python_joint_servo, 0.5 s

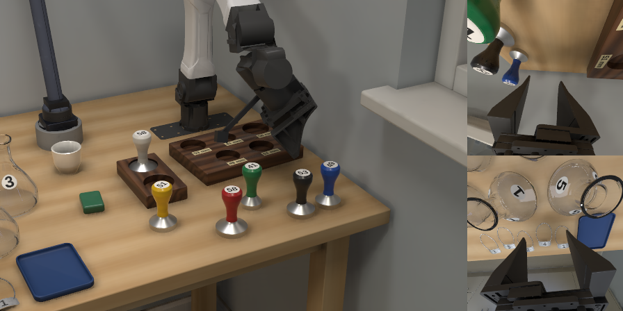R joints 1 25 74 82 91 -3, 398 -301 920, -1 -2 -100, -7 100 -2, 75. L joints 4 4 111 49 126 68, 398 344 887, 26 57 -78, -93 37 -5, 54. Camera 1532 -407 1568, -78 43 -46, 48 88 1
right.servo_j([0.017, 0.444, 1.286, 1.424, 1.595, -0.052])
right.gripper.move(0.075)
left.servo_j([0.067, 0.069, 1.943, 0.851, 2.193, 1.187])
left.gripper.move(0.054)

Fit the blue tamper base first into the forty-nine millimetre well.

left.servo_j([0.132, 0.287, 1.653, 0.996, 2.361, 1.327])
